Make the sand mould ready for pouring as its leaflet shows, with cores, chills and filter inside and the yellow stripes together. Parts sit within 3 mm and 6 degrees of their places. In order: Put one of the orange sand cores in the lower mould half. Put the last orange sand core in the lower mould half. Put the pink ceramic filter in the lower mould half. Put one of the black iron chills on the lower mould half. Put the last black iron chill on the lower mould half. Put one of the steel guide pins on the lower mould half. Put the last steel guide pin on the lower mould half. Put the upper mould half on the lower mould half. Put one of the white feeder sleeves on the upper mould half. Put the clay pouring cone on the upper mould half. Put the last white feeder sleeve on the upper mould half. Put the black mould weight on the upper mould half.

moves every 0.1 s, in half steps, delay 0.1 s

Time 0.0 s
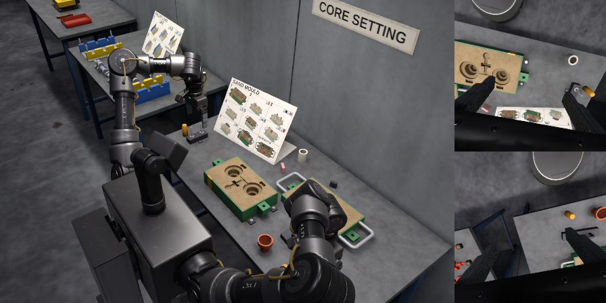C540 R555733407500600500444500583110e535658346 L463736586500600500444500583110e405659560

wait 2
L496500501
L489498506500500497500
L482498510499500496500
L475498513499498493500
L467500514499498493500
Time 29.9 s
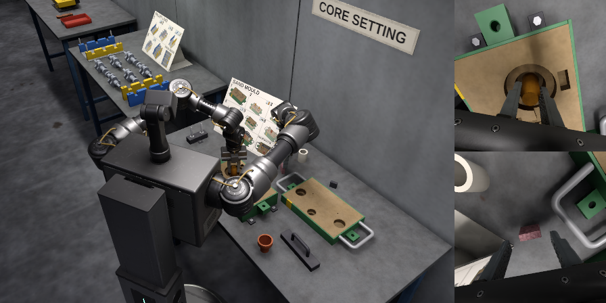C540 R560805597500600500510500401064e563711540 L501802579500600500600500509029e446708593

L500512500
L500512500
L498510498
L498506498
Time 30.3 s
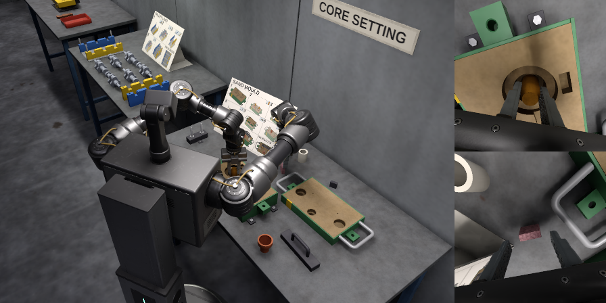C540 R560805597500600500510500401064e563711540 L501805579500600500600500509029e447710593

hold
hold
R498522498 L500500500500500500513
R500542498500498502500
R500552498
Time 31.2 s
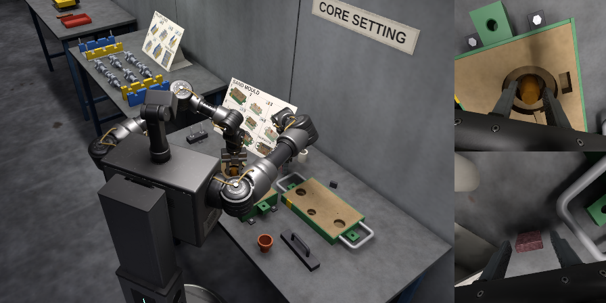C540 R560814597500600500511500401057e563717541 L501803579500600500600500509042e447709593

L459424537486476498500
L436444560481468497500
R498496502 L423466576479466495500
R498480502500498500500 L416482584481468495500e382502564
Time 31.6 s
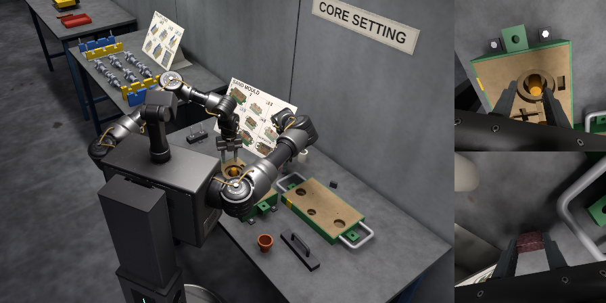C540 R560814597500600500511500401039e563717541 L495790585502600493598500521042e435702599

R494462499500496500500 L414488586481470495500e383504554
R478440485500490500500 L415488582483470494500
R459428470500484500500 L415490582483470493500
R437426457500480500500 L416488584485470492500
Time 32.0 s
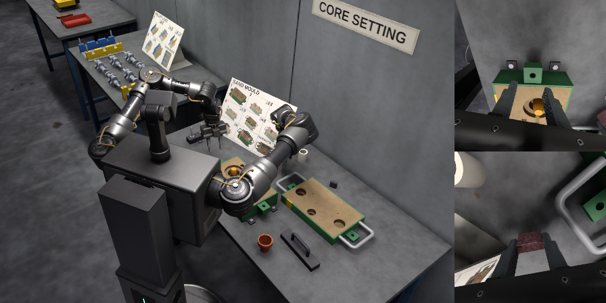C540 R558808596500600500514500401039e563713540 L479787601508598482591500541042e413703610

R421434447498478500500 L414490586485470492500
R414446442498478500500e507448477 L416488588486470490500
R410454439498478502500e501454482 L418488585486472490500
R408460437498478502500 L418488587486470490500
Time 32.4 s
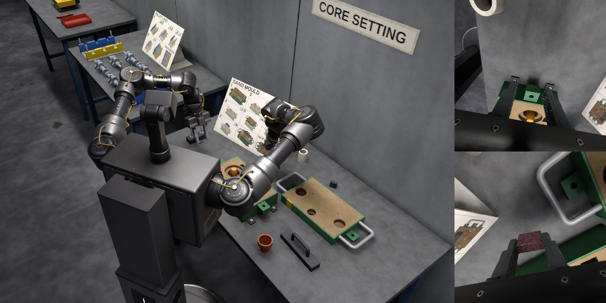C540 R545795587500600500527500404039e566702534 L463785617518595474581500558042e392706615

R405468435498478500500 L418490585486470490500
R403476434498478500500 L416490588488470488500
R401484434498478500500 L418490587488470486500
R399494434498478502500e470482519 L416488589490470485500
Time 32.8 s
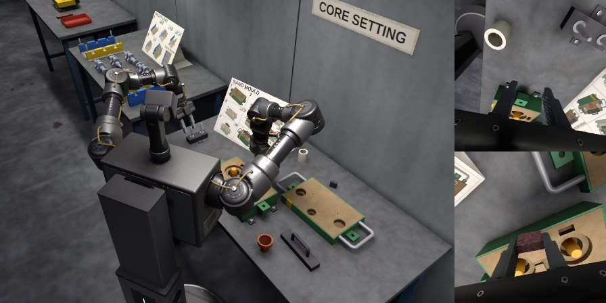C540 R527789575500600500541500409039e565696533 L447783634531591471569500573042e376709616

R401502436500478502500 L418488589490470485500
R410516441500482500500 L418488587490470485500
R423530447498484500500 L418488589490470485500
R451538467498490500500 L419488591492470485500e504500499
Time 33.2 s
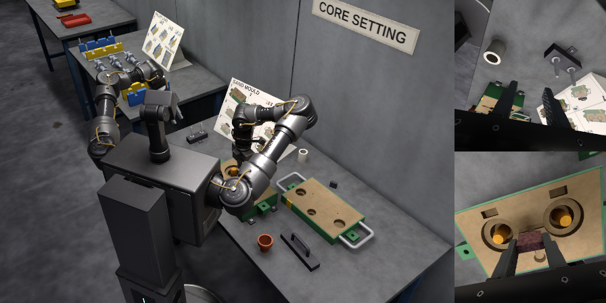C540 R509789563500600501553501415039e558694537 L431781651545585472553500585042e368711615

R476536485 L423490591494472485500e517504504
R495524497 L433490577496476488500e526512508
L448490558497480490500
L471494533
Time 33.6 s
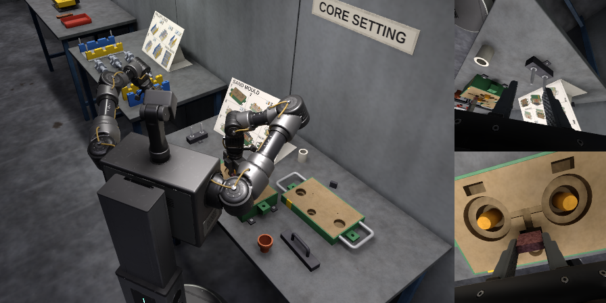C540 R502795559500600500557500418039e554698542 L416779667558578477536500593042e371712616

hold
hold
hold
hold
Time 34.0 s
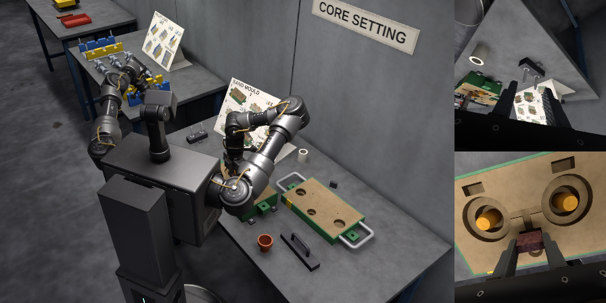C540 R503795559500600500557500418039e554698542 L412778671561577479532500595042e373714616

hold
R502500500500498500500
R504502499500496500500
R504506499
R502510500
R500512500
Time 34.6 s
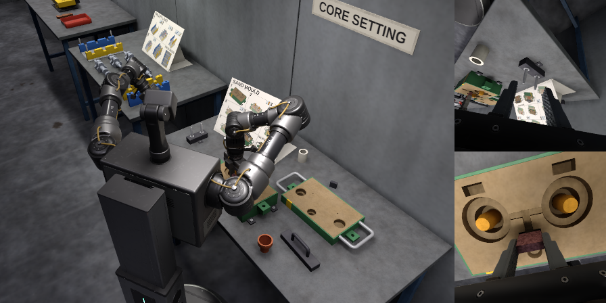C540 R503796559500600500558500419039e555699542 L412778671561577479532500595042e373714616

R500512500
R500512500
R500512500
R500514500
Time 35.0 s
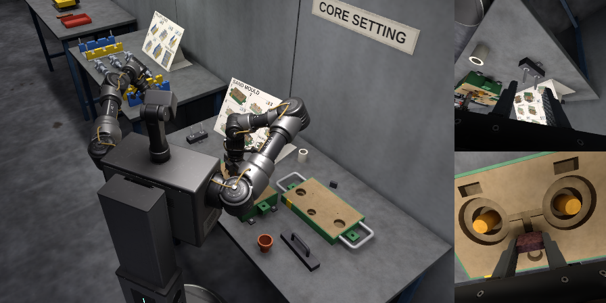C540 R503798559500600500558500419039e555701543 L412778671561577479532500595042e373714616

R500514500
R500512500
R500512500
R500510500
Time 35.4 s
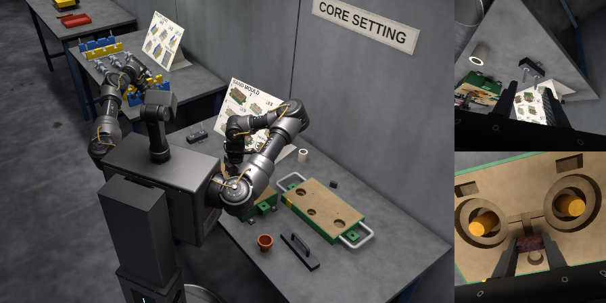C540 R503801559500600500558500419039e554703544 L412778671561577479532500595042e373714616

hold
R500500500
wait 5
R500498500500500500513 L471500498500490502508
L439502497501478504500
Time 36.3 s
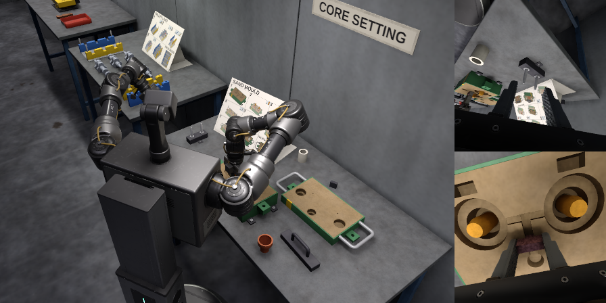C540 R503802559500600500558500419039e555704544 L412778671561577479532500595042e373714616

L400502495501466506500
R498492498 L382502494501462506500
R500470498 L374502493501460506500
R507448495 L374502493501458508500
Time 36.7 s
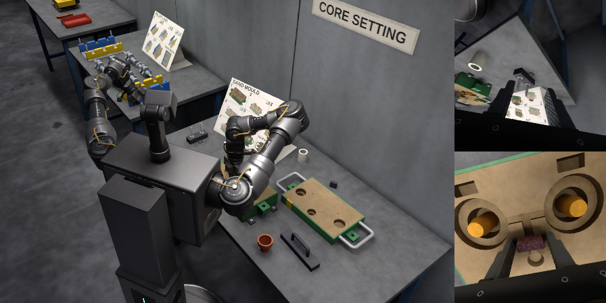C540 R503801559500600500558500419052e555703544 L394779671561579493510501599050e354715612

R534436481 L374502493501458508500
R563442462500500502504 L374502493499458508500
R590462450 L374502493499458506500
R603484444500500500500e585490408 L375502493499456506500
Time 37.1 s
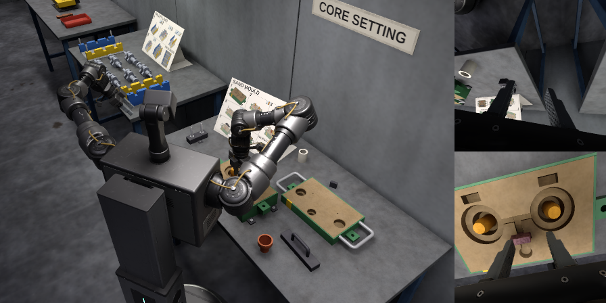C540 R510790555500600500558501419056e560696537 L369779669557582510483500598050e331718601

R606500441e583500405 L374502493499456506500
R601502442e578506401 L372504493497456509500
R584502451e563512412 L369504491497458509500
R565502464e546510430 L375504493497460507500
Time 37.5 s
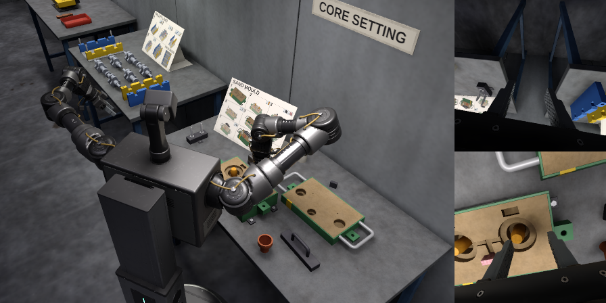C540 R530789544500600500558501419056e577695518 L345780668548584524455500589050e318720591

R539502480 L392504492497464505500
R515500492 L416504494497472505500
L451504499
L478502501498494502500
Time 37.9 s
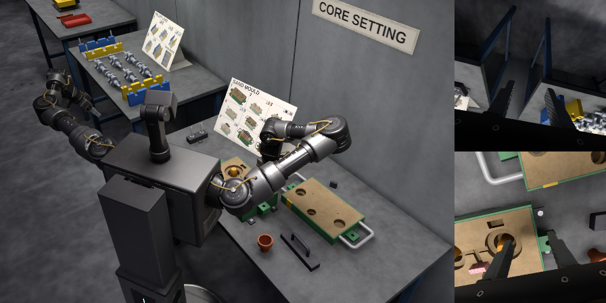C540 R536789541500600500558500419056e583697509 L326780666539586532437500578050e313721585

hold
hold
hold
R500500500
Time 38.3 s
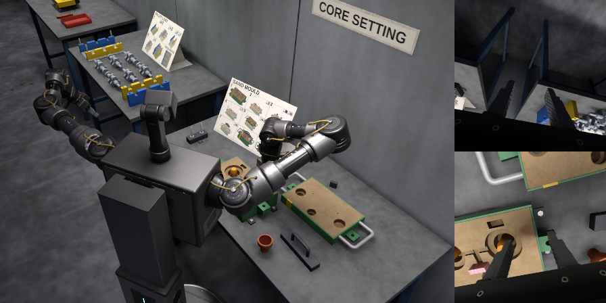C540 R536789541500600500558500419056e583696509 L325781667538587532436500577050e313721585

hold
B504500494
B511500483
B519499468
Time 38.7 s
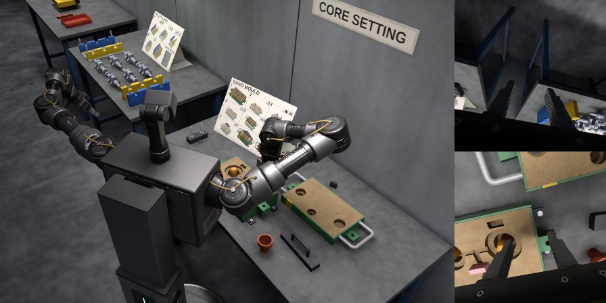C540 R537789540500600500557500418056e583697509 L326781668539587532437500578050e314721586

L509500507 B527499456
R507504503 B534498445
L507500503 B540498437
L504500501 B544497428
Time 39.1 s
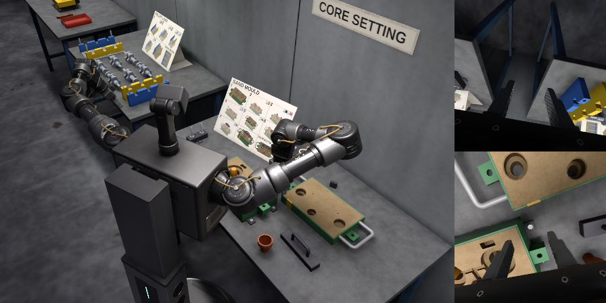C540 R550789537500600500546500411056e590697501 L358781692543587526448500585050e331721608

R501500497 B547497424
L504498500 B550496419
B551496418
R504502498 B551496419
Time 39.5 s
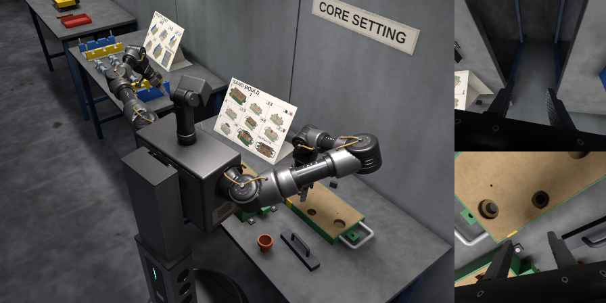C540 R570789527500600500525500403056e601697483 L417781720547587516468500595050e371720644

B549496423
B545497429
B540497436
R496498498 L495498497 B535498445
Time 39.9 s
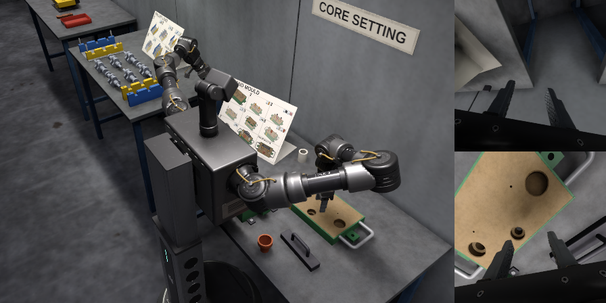C540 R587790514500600500504500400056e608697463 L480781736549587505489500599050e420720672

R497498500 L494498497 B528498455
B521499468
L493498499 B513499480
R494498500
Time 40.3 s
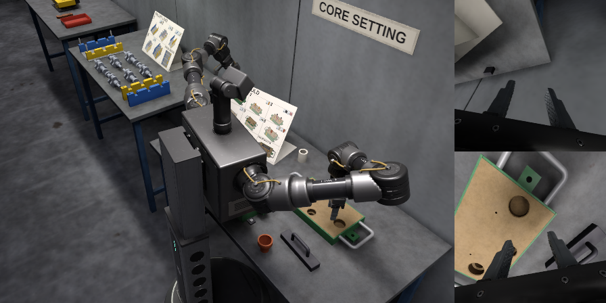C540 R596790505500600500492500400056e610697451 L515781738549587500501500600050e451721682

R496498502 L492498501
R496498502
L497500500
hold
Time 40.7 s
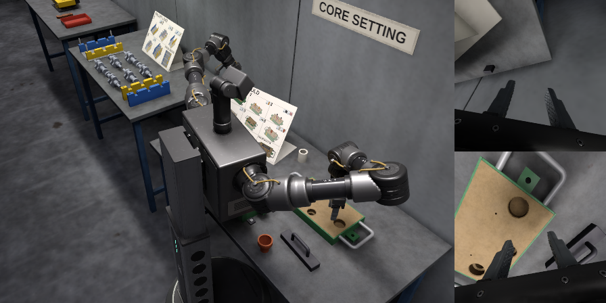C540 R595789505500600500492500400056e610697451 L515781738550587499501500600050e454721683

hold
hold
hold
hold
